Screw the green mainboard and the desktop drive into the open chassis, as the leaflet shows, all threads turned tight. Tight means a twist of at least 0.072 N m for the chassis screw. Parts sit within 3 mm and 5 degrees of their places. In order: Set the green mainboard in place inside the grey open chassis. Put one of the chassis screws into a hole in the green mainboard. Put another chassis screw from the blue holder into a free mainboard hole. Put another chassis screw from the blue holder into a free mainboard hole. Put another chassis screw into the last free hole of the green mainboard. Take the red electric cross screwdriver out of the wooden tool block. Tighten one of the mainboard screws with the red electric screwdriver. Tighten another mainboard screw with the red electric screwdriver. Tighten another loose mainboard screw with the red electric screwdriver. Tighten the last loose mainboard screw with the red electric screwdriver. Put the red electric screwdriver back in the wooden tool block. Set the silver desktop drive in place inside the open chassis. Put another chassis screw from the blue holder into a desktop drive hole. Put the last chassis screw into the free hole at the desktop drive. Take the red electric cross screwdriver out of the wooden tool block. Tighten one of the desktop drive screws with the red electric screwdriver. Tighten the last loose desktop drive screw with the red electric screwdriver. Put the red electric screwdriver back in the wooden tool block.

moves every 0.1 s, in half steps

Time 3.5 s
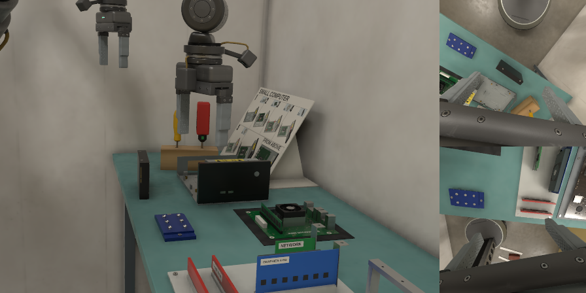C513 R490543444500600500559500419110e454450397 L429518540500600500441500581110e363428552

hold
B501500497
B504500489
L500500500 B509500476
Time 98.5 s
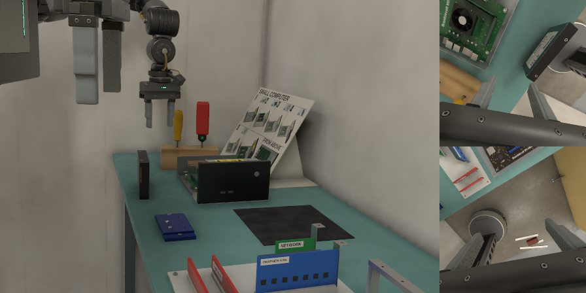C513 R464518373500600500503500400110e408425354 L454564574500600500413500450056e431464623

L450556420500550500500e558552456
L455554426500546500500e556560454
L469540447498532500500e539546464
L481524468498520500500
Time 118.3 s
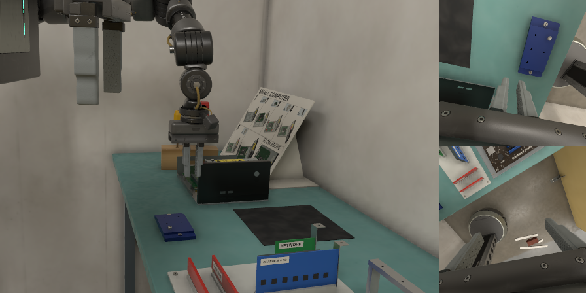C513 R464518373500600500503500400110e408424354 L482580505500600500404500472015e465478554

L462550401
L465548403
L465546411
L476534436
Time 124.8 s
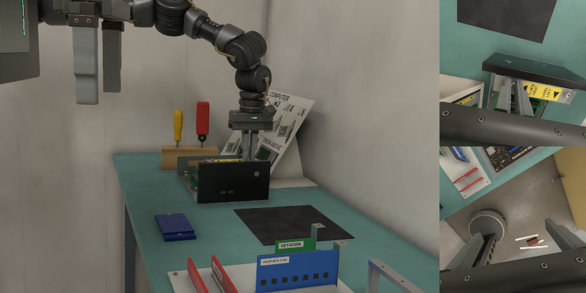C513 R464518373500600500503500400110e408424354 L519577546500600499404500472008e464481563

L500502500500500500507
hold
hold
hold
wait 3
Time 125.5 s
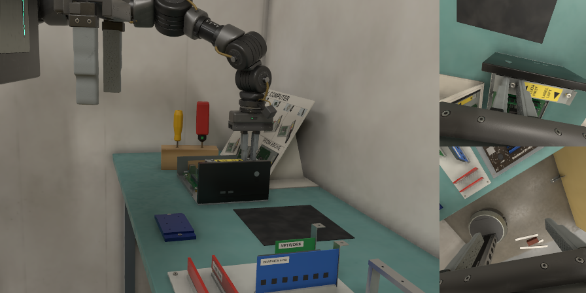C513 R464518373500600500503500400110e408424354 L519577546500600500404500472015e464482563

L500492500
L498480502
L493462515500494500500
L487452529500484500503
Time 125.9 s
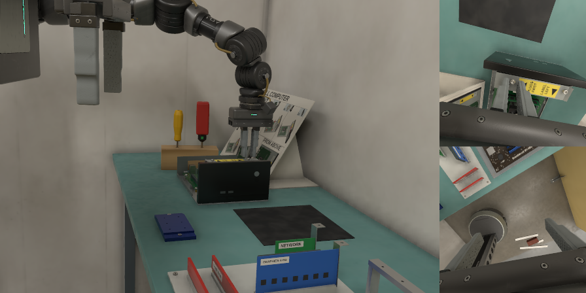C513 R464518372500600500503500400110e408424354 L519574547500600500404500471015e464479566

L477448556500470500500
L465450578500458500514
L461454592500452500500
L459454594500450500512
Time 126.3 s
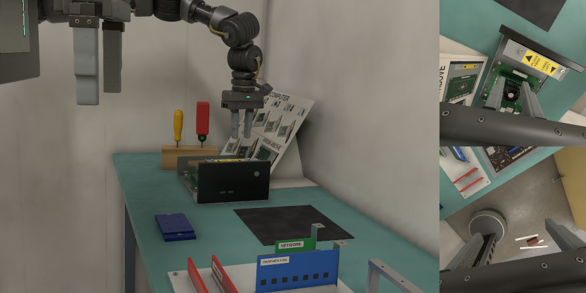C513 R464518373500600500503500400110e408424354 L513563561500600500415500448029e459471583

L459454594500450502500
L459454592500450502513
L459454592500450500500
L459454592500448500511
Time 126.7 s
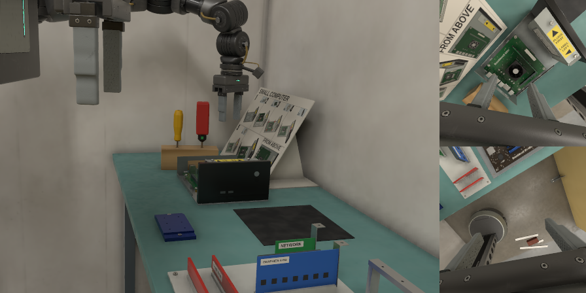C513 R464518372500600500503500400110e408424354 L505554580500600500438500422054e450466601

L459454592500450500500e448466565
L459454594500450502503e445458557
L459458594500450502500e447466553
L459464594500448500500e447482553
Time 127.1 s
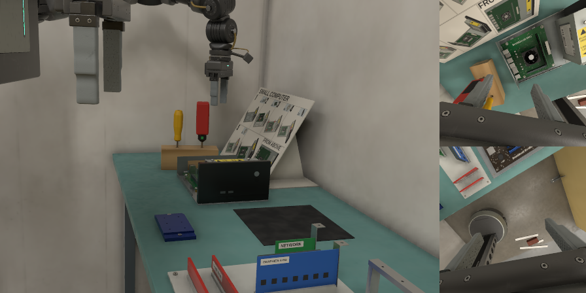C513 R464518373500600500503500400110e408424354 L497546596500600500465500406068e439459613

L457478597500446500500
L455492599500446500500
L459502594500450502500
L465508580500458502500
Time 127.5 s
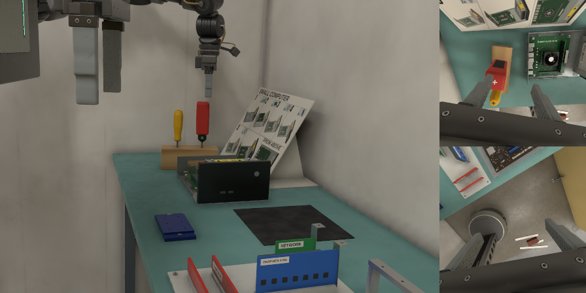C513 R464518373500600500503500400110e408424354 L488543618500600499505499400068e429460624

L479510550500472500500
L490510523502486500500
L497506506
hold
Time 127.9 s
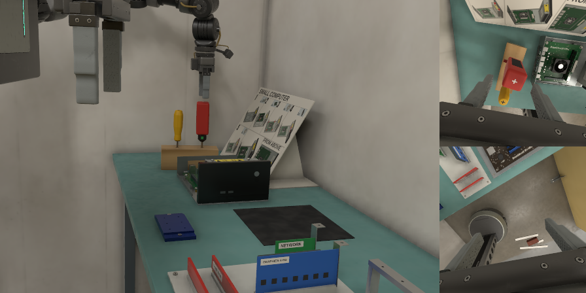C513 R464518373500600500503500400110e408424354 L485544625500600500519500402068e426462627

hold
hold
L500494498500504500500
L500490496500508500500
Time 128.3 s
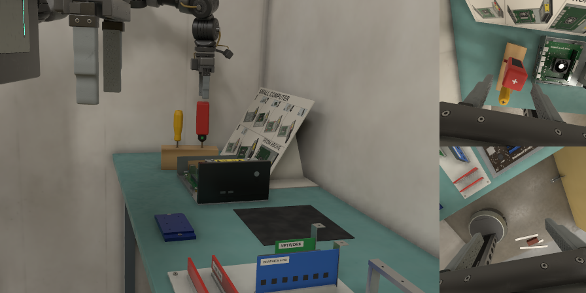C513 R464518373500600500503500400110e408424354 L485544625500600500518500402068e426462627

L497490494500514500500
L497498494500518500500
L498506496500514500500
L500510498500508500500
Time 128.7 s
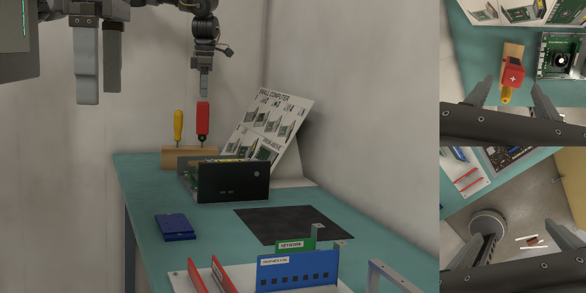C513 R464518372500600500503500400110e408424354 L484544624500600500508500400068e425461627

L500508500
hold
hold
hold
L498512502
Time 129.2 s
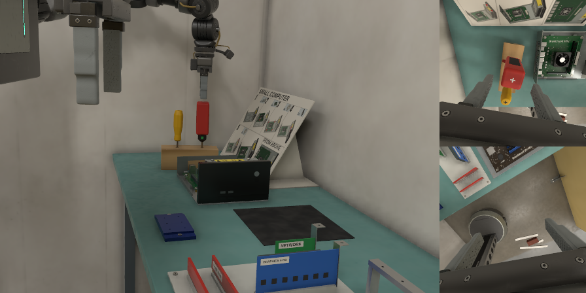C513 R464518373500600500503500400110e408424354 L484545624500600500507500400068e425461627

L499528506
L501554506
L503570506
L500582504
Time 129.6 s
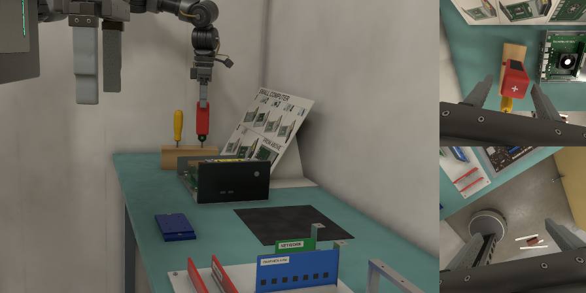C513 R464518373500600500503500400110e408424354 L485554625500600500507500400068e427466627

L500580502e512536497
L500562500
L500536498
L498516498
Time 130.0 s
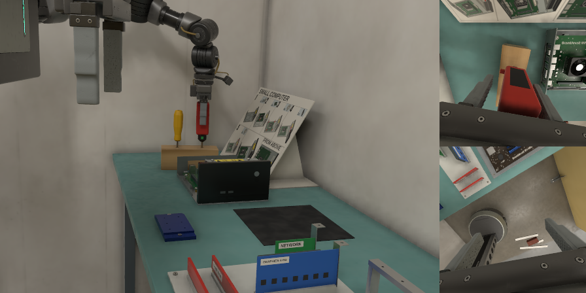C513 R464518373500600500503500400110e408424354 L485567625500600500507500400068e429472627

hold
hold
L500500500500500500460
L500500500500500500460
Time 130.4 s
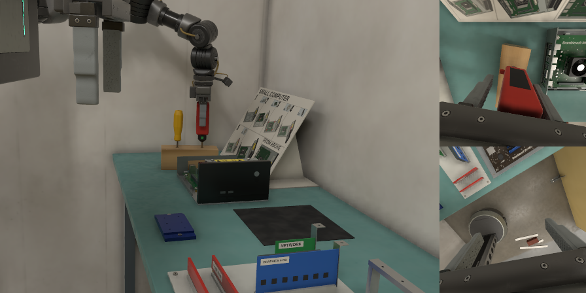C513 R464518373500600500503500400110e408424354 L484567625500600500507500400068e428473627

L500500500500500500460
L500500500500500500460
L500498500500500500460
L500498500500500500490
L500500500500500500490
L500500500500500500490
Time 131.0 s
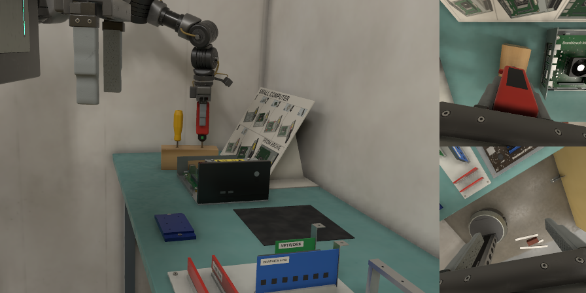C513 R464518373500600500503500400110e408424354 L484567625500600500507500400042e428473627

hold
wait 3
L500488500
L500474500
L500448500
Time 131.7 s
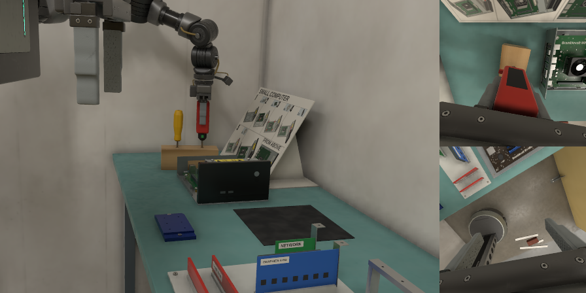C513 R464518373500600500503500400110e408424354 L485566625500600500507500400042e428472627

L500424500
L500408498
L501406494
L510422475
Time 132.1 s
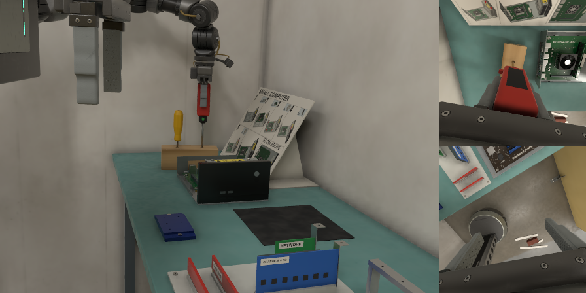C513 R464518373500600500503500400110e408424354 L485550625500600500507500400042e426464627

L520442454e514462479
L533464427e533464463
L541478408500502500500e546470451
L546484395e551478445
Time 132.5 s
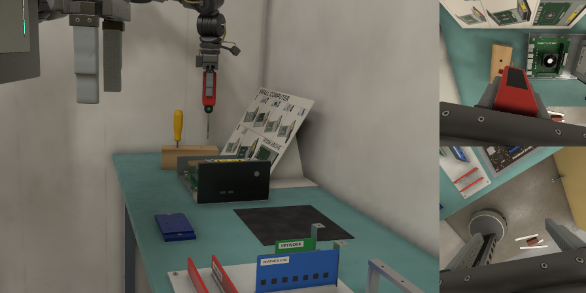C513 R464517373500600500503500400110e408424354 L490541612500600500506500400042e432457621

L544486395e553488443
L542486397e552490439
L543488399e552492435
L544486397498502500500e549484427
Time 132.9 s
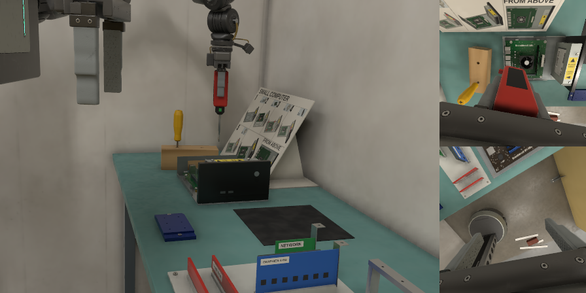C513 R464518373500600500503500400110e408424354 L499539591500600500506500400042e442455608

L544486395e548480417
L544486397e544484415
L544486397e544492411
L543486399500502498500
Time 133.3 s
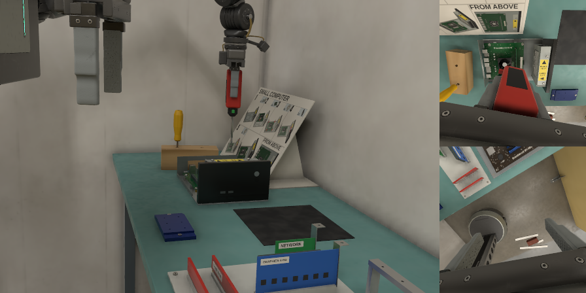C513 R464518372500600500503500400110e408424354 L508537570500600500505500400042e452452591

L543486401
L541488404
L538490412
L526494435500502500500
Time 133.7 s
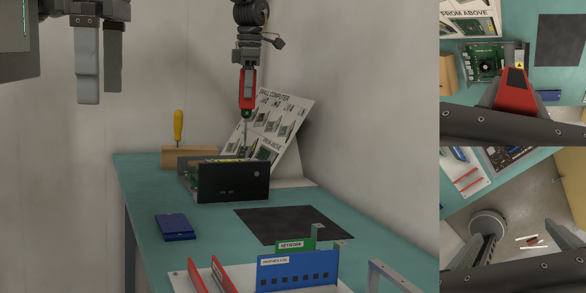C513 R464518373500600500503500400110e408424354 L517535551500600499504499400042e459453572

L514494462
L505496487
L500498500
hold
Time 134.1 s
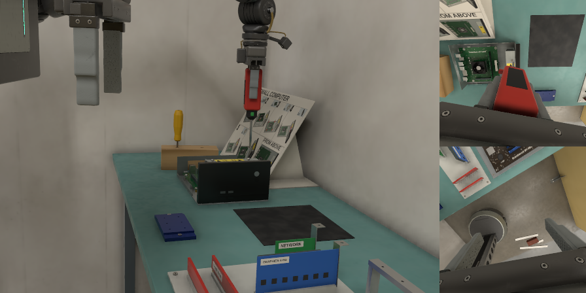C513 R464518373500600500503500400110e408424354 L519534546500600500503500400042e460454566

hold
hold
L498502498
L496510500
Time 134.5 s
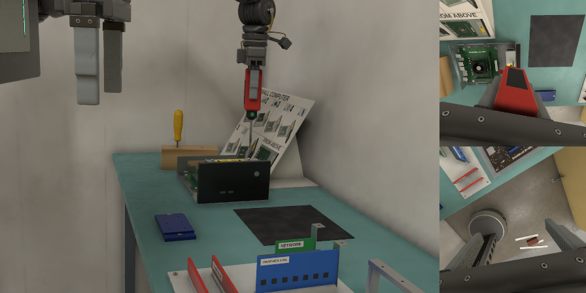C513 R464518372500600500503500400110e408424354 L519535546500600500503500400042e460454566

L496518502
L496522502
L498520502
L498516500
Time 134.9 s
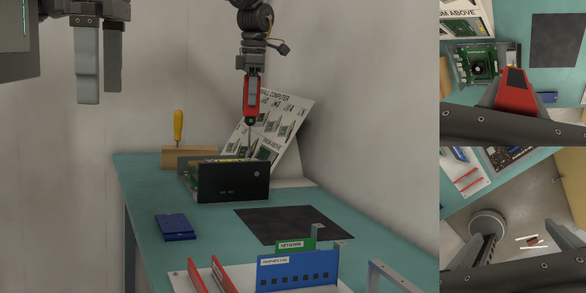C513 R464518373500600500503500400110e408424354 L518539547500600499503499400042e461457567

L498512500
L498512500
L498512500
L500514500
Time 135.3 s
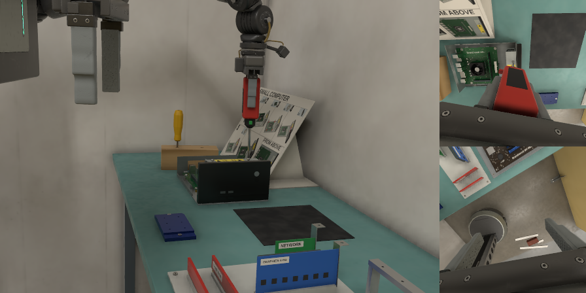C513 R463518372500600500503500400110e408424354 L518540546501600500503500400042e461458568

hold
L500514502
hold
hold
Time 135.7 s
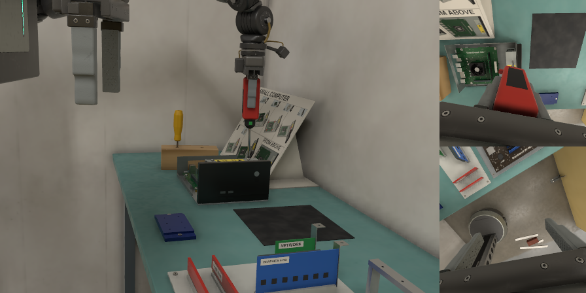C513 R463518372500600500503500400110e408424354 L518541546501600500503500400042e461458568

hold
L500516502
hold
hold
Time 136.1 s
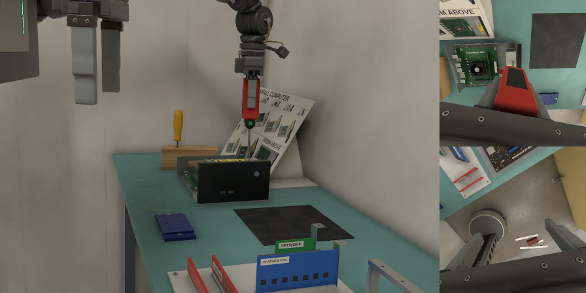C513 R463518372500600500503500400110e408424354 L518541546501600499503499400042e461458568

hold
hold
hold
hold
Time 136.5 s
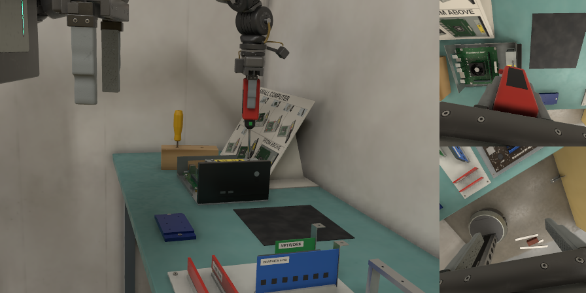C513 R463518372500600500503500400110e408424354 L518541546501600500503499400042e461458568

hold
L500514500
hold
hold
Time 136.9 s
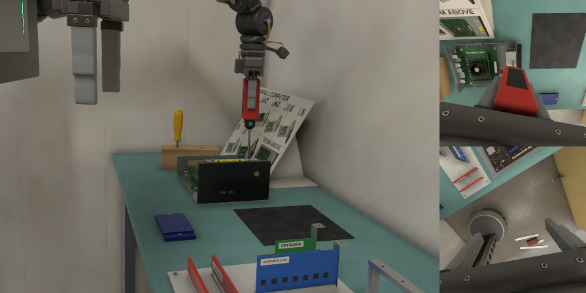C513 R463518372500600500503500400110e408424354 L518541546501600500503500400042e461458568

hold
hold
hold
hold
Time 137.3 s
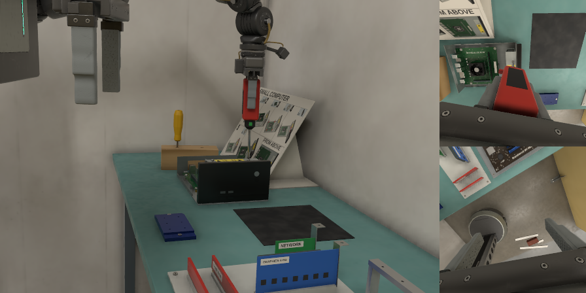C513 R463518372500600500503500400110e408424354 L518541546501600500503500400042e461458568

hold
hold
hold
L500512502
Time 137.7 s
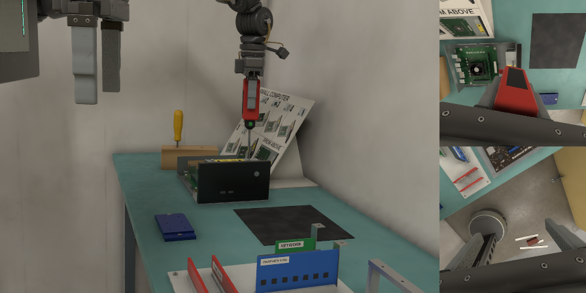C513 R463518372500600500503500400110e408424354 L518541546501600499504499400042e461458568

hold
hold
hold
hold
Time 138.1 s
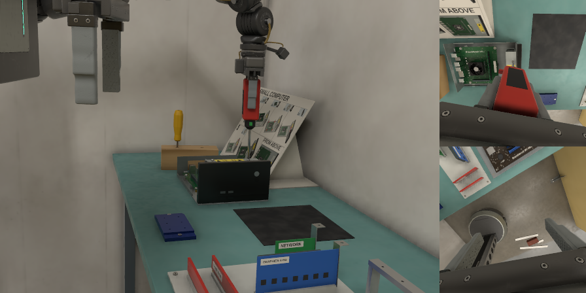C513 R463518372500600500503500400110e408424354 L518541546501600499505499400042e461458568

hold
hold
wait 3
L500510500
L500506500502504502500
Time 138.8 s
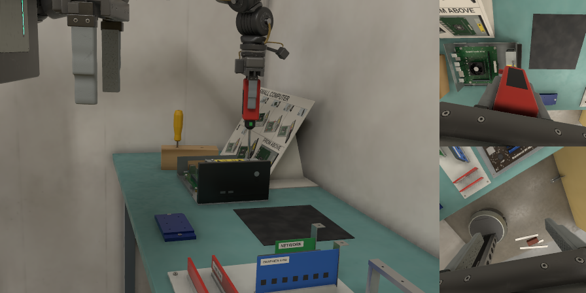C513 R463518372500600500503500400110e408424354 L518541546501600499506499400042e461458568

L500502502500498500500
L500500502500490500500
L500498500500478500500
L500496500502470500500
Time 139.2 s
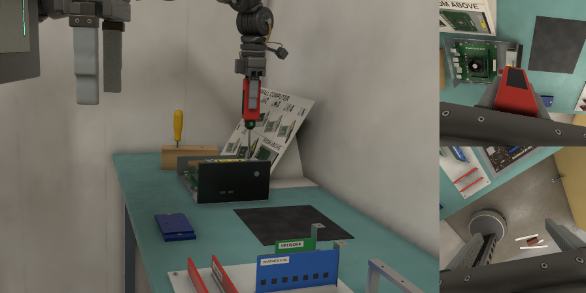C513 R464518373500600500503500400110e408424354 L518541546500600499516499401042e461459568

L500492500500474500500
L498484500500482500500e498486496
L492472499e492468501
L481464494502502500500
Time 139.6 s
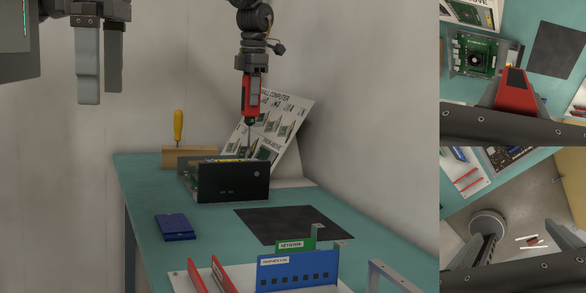C513 R464518373500600500503500400110e408424354 L518538546500600500527500404042e460456568

L450468485500514500500
L419480476500522500500
L403488471500528500500e470462565
L403494473500528500500e472462547
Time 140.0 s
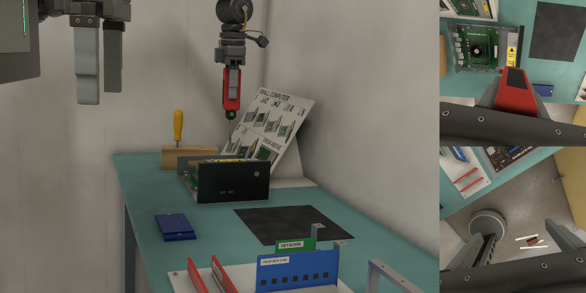C513 R464517373500600500503500400110e408424354 L502534541501600500512500401042e456449577

L424498479498520502500e481472528
L452500484498512502500
L479500492500506502500
hold
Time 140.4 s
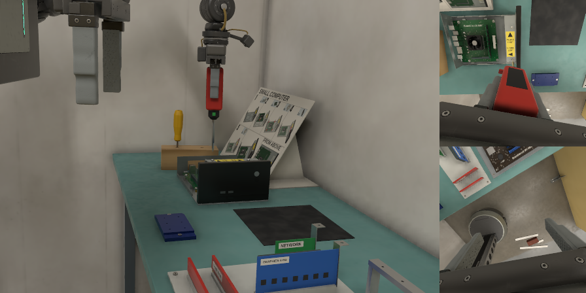C513 R464518372500600500503500400110e408424354 L494535539500600500504500400042e453445582

hold
hold
hold
hold
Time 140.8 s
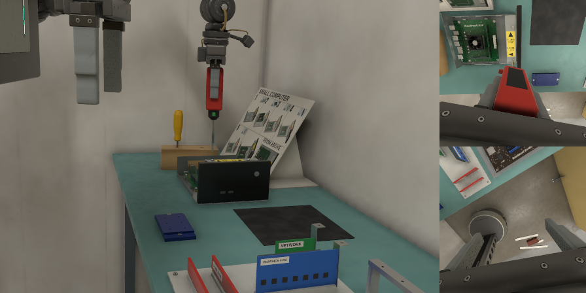C513 R464518373500600500503500400110e408424354 L494535539500600500504500400042e453445581

L500504498
L500510500
L500518500
L498520502
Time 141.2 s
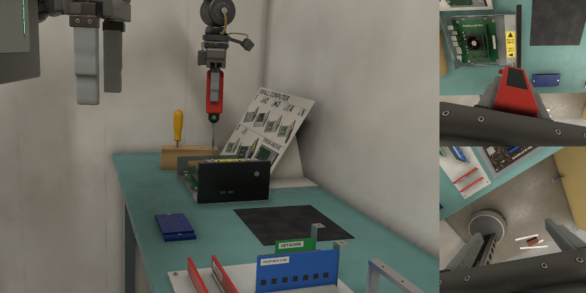C513 R464518373500600500503500400110e408424354 L494537539500600500504500400042e454447581

L498520500
L498516500
L500514500
L500512500
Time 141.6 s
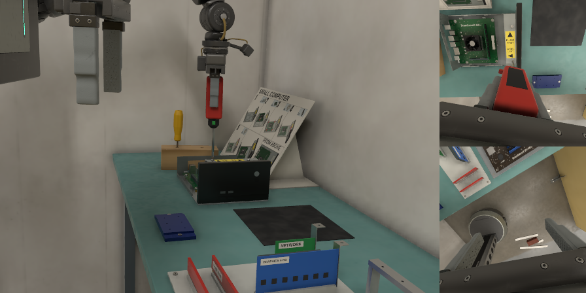C513 R464518372500600500503500400110e408424354 L494540539500600500504500400042e455449582

L498512500
L498514502
L500516502
hold
